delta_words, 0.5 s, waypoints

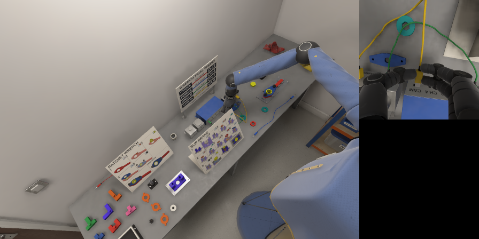R 205 1372 894, 0 100 0, -67 0 -74, 7, tips 0 -16 158, 15 11 159, -15 15 160. Base. Camera 2245, -12 85 52, 99 14 0

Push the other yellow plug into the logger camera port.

R left 1 down 31 away 3 tipaway 0 close 7t500517490i500488494m500484492 B500500500
